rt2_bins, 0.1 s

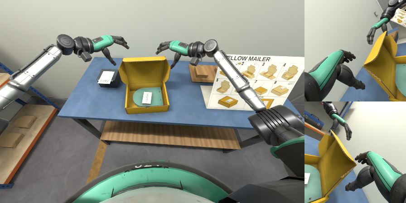R 610 -119 219, 32 42 -85, 52 67 53, 91, tips 15 -6 124, 21 100 126, 4 99 125, -13 100 122, -28 99 105. L 624 113 247, 32 -43 -84, -52 67 -54, 91, tips 15 6 124, 21 -99 125, 4 -100 125, -13 -100 122, -28 -99 105. Base. Head -5 52. Camera 99 -6 564, 57 -5 -82, -8 -100 0

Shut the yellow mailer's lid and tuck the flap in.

0 128 128 128 128 128 128 15 128 128 128 128 128 128 128 128 128 128 128 128 128 128 128 126 127 122 128 128 128 15 128 128 128 128 128 128 128 128 128 128 128 128 128 128 128 128 128 128 128 128
